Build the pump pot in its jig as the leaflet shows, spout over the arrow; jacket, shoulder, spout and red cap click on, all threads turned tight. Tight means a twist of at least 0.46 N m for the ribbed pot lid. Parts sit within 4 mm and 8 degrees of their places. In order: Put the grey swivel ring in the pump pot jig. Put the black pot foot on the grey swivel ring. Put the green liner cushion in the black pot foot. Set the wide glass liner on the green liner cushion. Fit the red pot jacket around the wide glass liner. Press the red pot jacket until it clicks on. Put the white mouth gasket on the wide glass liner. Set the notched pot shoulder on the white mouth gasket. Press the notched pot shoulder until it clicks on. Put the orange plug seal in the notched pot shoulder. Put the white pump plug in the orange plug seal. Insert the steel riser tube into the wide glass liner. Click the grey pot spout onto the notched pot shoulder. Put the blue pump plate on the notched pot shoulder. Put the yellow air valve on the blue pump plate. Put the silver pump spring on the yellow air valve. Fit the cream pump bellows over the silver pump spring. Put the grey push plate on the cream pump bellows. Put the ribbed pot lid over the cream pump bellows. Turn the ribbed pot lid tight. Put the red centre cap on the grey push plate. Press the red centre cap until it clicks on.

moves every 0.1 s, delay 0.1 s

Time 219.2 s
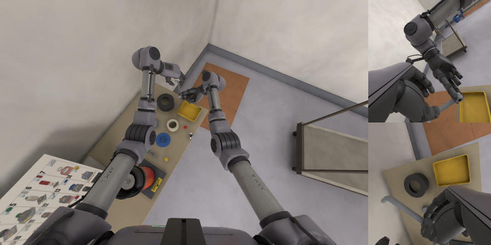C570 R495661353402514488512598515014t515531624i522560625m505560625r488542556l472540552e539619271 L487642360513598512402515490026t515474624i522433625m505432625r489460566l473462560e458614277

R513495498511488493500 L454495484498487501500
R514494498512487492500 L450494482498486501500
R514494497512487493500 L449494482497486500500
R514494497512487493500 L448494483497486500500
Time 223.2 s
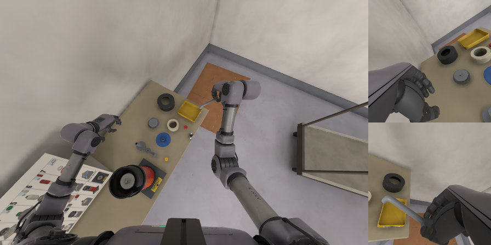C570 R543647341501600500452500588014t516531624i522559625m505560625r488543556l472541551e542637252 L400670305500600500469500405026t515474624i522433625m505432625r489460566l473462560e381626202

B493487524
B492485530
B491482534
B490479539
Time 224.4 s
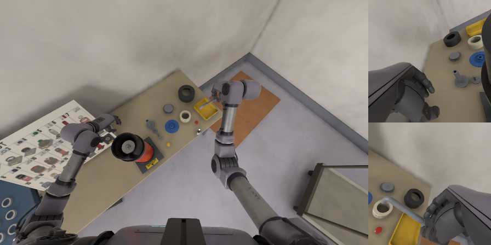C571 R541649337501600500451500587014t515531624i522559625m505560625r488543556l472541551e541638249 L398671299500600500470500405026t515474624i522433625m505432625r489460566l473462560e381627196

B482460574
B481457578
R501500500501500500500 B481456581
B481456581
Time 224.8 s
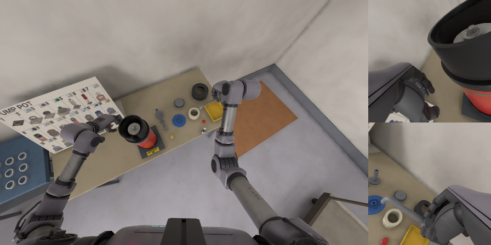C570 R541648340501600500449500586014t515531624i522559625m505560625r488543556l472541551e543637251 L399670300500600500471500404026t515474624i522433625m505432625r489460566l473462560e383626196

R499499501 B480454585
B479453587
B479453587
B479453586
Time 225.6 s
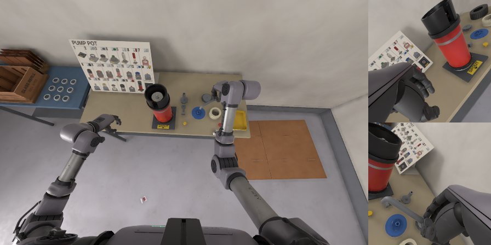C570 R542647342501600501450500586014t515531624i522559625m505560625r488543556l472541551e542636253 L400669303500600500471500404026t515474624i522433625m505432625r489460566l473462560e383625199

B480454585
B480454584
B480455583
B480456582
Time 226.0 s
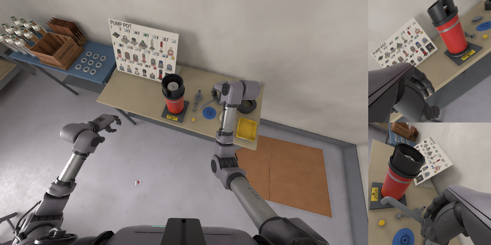C569 R542649343501600501450500586014t515531624i522559625m505560625r488543556l472541551e543639254 L400671303500600500471500404026t515474624i522433625m505432625r489460566l473462560e383627200

B481456581
B481458577
B482460574
B483463570
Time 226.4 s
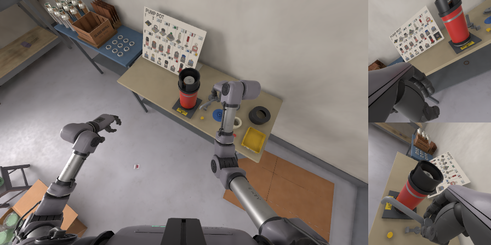C570 R543646339501600501451500587014t515531624i522559625m505560625r488543556l472541551e542636250 L400669302500600500469500405026t515474624i522433625m505432625r489460566l473462560e382624198

B484464567
B484466564
B485468559
B486470555
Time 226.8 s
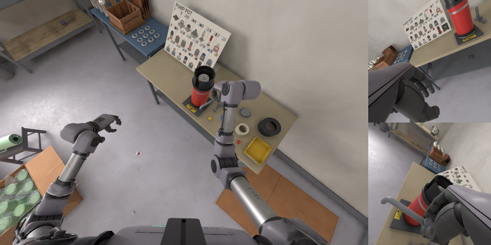C570 R545649341501600501451500587014t515531624i522559625m505560625r488543556l472541551e544639252 L402672304500600500469500405026t515474624i522433625m505432625r489460566l473462560e384627200

B487472552
B488475548
B489477543
B490479538
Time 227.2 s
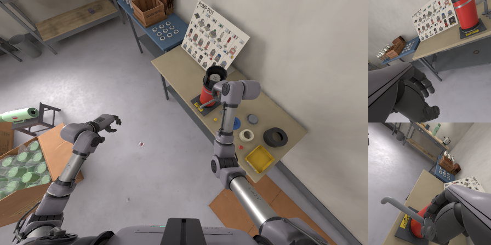C570 R545650339501600501451500587014t515531624i522559625m505560625r488543556l472541551e543640250 L402673302500600500469500405026t515474624i522433625m505432625r489460566l473462560e383628199

B491483532
B492486527
B494489522
B496491517
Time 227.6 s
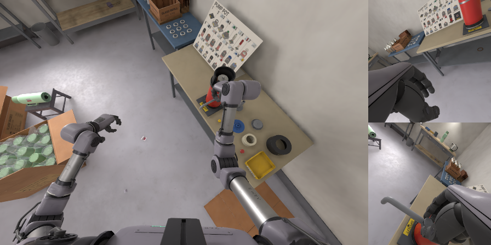C570 R545648342501600501452500588014t515531624i522559625m505560625r488543556l472541551e544637253 L402670306500600500469500405026t515474624i522433625m505432625r489460566l473462560e383626203

B497494512
B498497506
B502495502
B509485500
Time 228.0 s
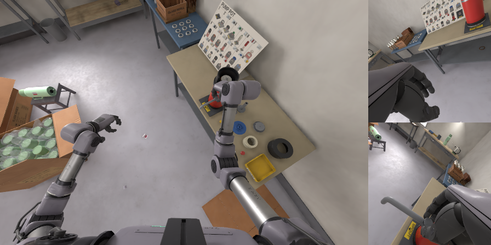C570 R546648342501600501453500588014t515531624i522559625m505560625r488543556l472541551e543637253 L403670307500600500468500405026t515474624i522433625m505432625r489460566l473462560e382626204

B516472500
B521464500
B521463501
B516472501
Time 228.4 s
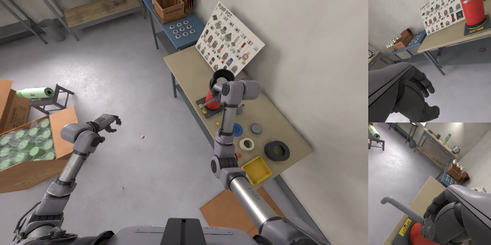C569 R551650346501600501453499588014t515531624i522559625m505560625r488543556l472541551e549640258 L408672312500600500468500405026t515474624i522433625m505432625r489460566l473462560e388628209

B508487500
hold
hold
hold
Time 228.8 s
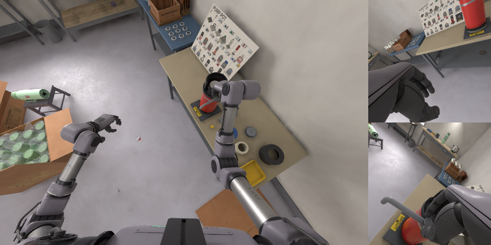C570 R544648339501600501454499589014t515531624i522559625m505560625r488543556l472541551e540638250 L400671307500600500467500406026t515474624i522433625m505432625r489460566l473462560e378626204

hold
hold
hold
hold
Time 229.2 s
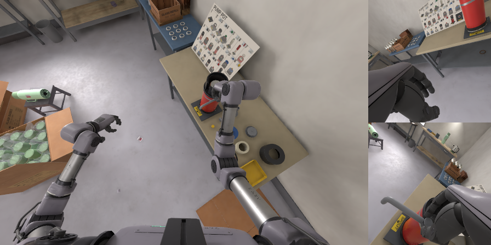C570 R544648339501600501454499589014t515531624i522559625m505560625r488543556l472541551e540638250 L400671307500600500466500406026t515474624i522433625m505432625r489460566l473462560e379626204

hold
R501492504 L503503490500499500500
R501483510 L506507478500498500500
R502474517 L509513466500497500500
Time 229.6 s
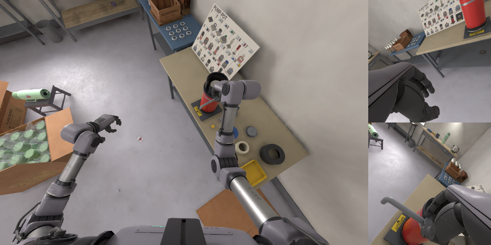C570 R544647340501600501454499589014t515531624i522559625m505560625r488543556l472541551e541637251 L401671305500600500467500406026t515474624i522433625m505432625r489460566l473462560e378626202

R503471524 L512516458500496500500
R505476532500501500500 L514517453500496500500
R507487539 L514517452500496499500
R507496543t503522492i499488495m500490495 L513517451500496499500
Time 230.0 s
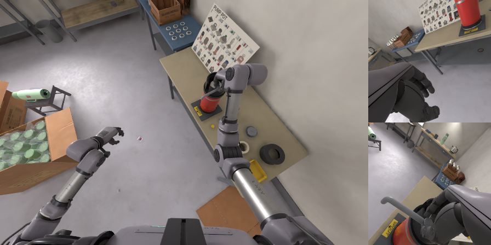C570 R546636350501600501454500589014t515531624i522559625m505560625r488543556l472541551e544629262 L405677288499600500472500404026t515474624i522433625m505432625r489460566l473462560e376620187

R506502541500500500500t503525491i499487495m500489495 L513517453500496500500
R504513530t504527489i499485494m500487494 L513517453500496500500
R503523517i499486494 L513516455499496499500
R500527506 L509513463499497500500
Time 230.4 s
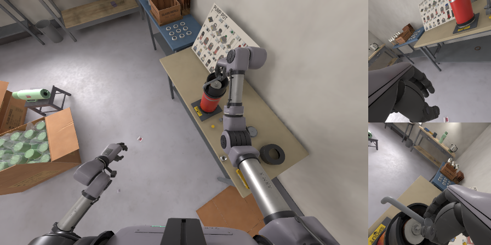C570 R548637366501600500454501589013t515531624i521559625m505560625r488543556l472541551e548618272 L411684268500600501478501402026t515474624i522433625m505432625r489460566l473462560e382616168

R499523501 L506509475500498500500
R500513500 L504505488
L501502496
hold
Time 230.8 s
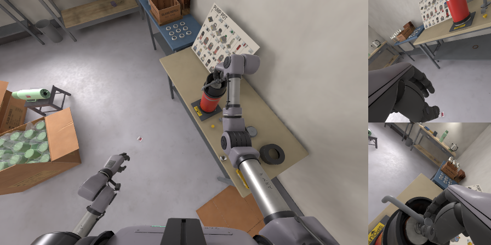C570 R548646367501600500454500589013t516532624i522559625m505560625r488543556l472541551e548620271 L414688256500600500481500402026t515474624i522433625m505432625r489460566l473462560e390615157

hold
R500500500
hold
Rt503531487i499482493m500485493
R499502500t505543477i498476489m500479489
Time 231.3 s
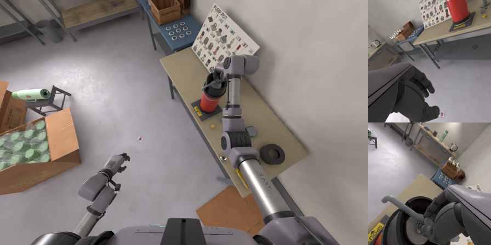C570 R549646368501600500454500589013t516532624i522559625m505560625r488543556l472541551e548620271 L414688256500600500481500402026t515474624i522433625m505432625r489460566l473462560e390615157

R499504500t506544475i498475488m500478488
R498506499t507545474i498474487m500476487
R499505500
R500505500
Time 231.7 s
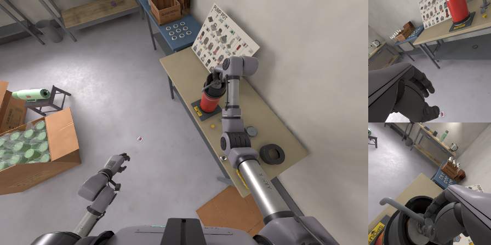C570 R548648367501600500454500589012t514532624i521558625m505560625r488543556l472541551e548620271 L414688256500600500481500402026t515474624i522433625m505432625r489460566l473462560e390615157

R500504500
R498504499
R498504499
hold
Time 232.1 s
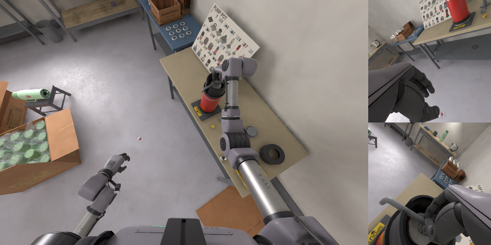C570 R548649367501600500454500589012t514532624i521558625m505560625r488543556l472541551e548621270 L414688256500600500481500402026t515474624i522433625m505432625r489460566l473462560e390615157

hold
hold
R500504499499501500500
R500508498
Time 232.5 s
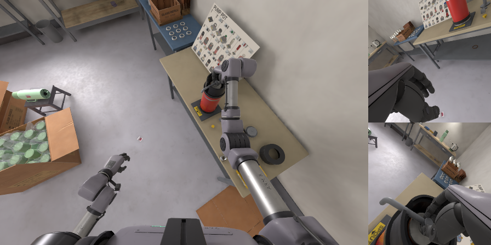C570 R548650367501600500455500589012t514532624i521558625m505560625r488543556l472541551e548621270 L414688256500600500481500402026t515474624i522433625m505432625r489460566l473462560e390615157

R500510497498500500500
R500513496
R500516495
R500518493497500500500t508546474i498476489
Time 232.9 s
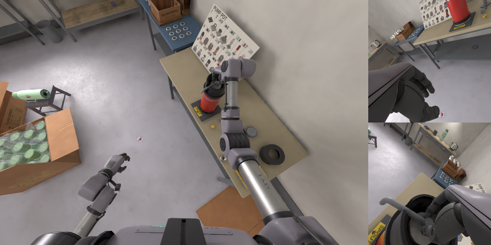C570 R547650367501600500455500589012t514532624i521558625m505560625r488543556l472541551e548621270 L414689256500600500481500402026t515474624i522433625m505432625r489460566l473462560e390615157

R500519493
hold
hold
R499512495498500500500
R499507497499500500500
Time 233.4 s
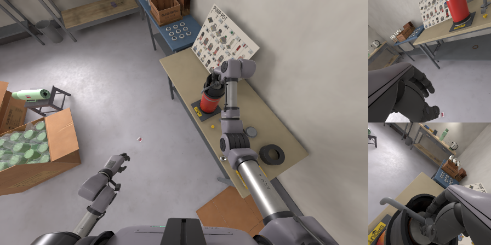C570 R548651367501600499455501589012t514532624i521558625m505560625r488543556l472541551e547621270 L414689256500600500481500402026t515474624i522433625m505432625r489460566l473462560e390615157

R499504498
R500502499500501501500
hold
R500502499499502501500
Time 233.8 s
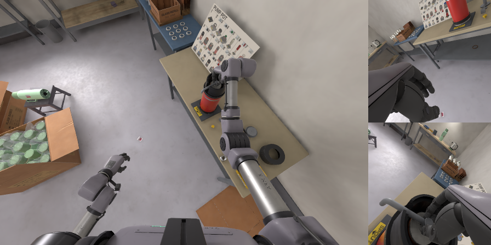C570 R548650367500600500456500590012t514532624i521558625m505560625r488543556l472541551e548621270 L414688256500600500481500402026t515474624i522433625m505432625r489460566l473462560e390615157

R500502500499502501500
R500502500499502501500
R500502499499502501500
R500502499499502501500
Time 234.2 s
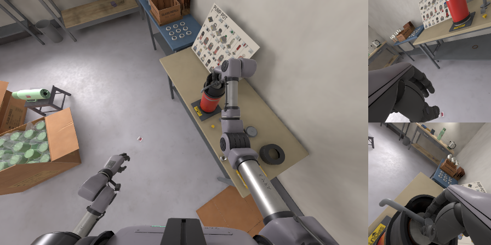C570 R548650367499600499458500591012t514532624i521558625m505560625r488543556l472541551e548621270 L414688256500600500481500402026t515474624i522433625m505432625r489460566l473462560e390615157

R500502499499502501500
R501502500500502501500
R501502500500502500500
R500502499499503500500
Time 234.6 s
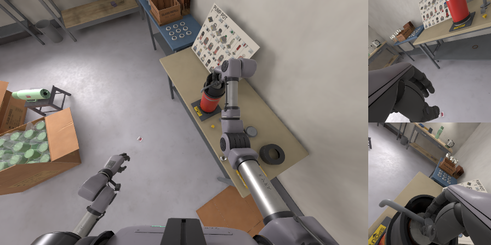C570 R548650368497600499461500592012t514532624i521558625m505560625r488543556l472541551e548621270 L414688256500600500481500402026t515474624i522433625m505432625r489460566l473462560e390615157

R500502499499503501500
hold
R502503500
R503503500t505536483i498481491m500481490
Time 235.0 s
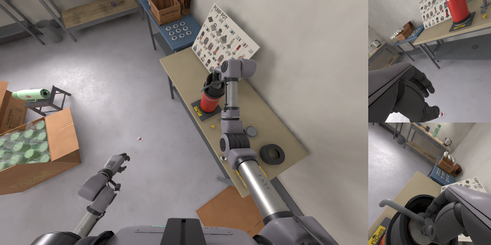C570 R548650367496600499464500593012t514532624i521558625m505560625r488543556l472541551e548621270 L414688256500600500481500402026t515474624i522433625m505432625r489460566l473462560e390615157

Rt502513496i499493498m500493497
R502504500499501500500t500499500i500501500m500501500
hold
Ri500501500m500501500
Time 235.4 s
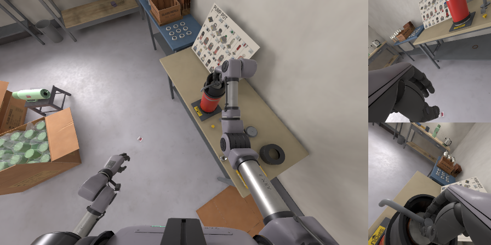C570 R548650368496600498464500593015t514530624i521559626m505560625r488543556l472541551e548621270 L414688256500600500481500402026t515474624i522433625m505432625r489460566l473462560e390615157

Rt500501499i500501500m500501500
Rt500499500i500503500m500503500
Rt500495500i501507500m500507500r500499503l500499502
Rt501494500i501509499m500508500r500498506l501498505
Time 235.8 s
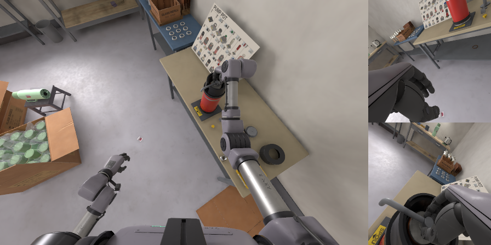C570 R548651368496600498464501593018t514529624i522562626m505562625r488543556l472541551e548621270 L414688256500600500481500402026t515474624i522433625m505432625r489460566l473462560e390615157

Rt501496500i501506499m500504500r500497507l501497505
Rt501499500i500502500r500498506l500498506
Rr500499504
R500498500r500500503l500500503
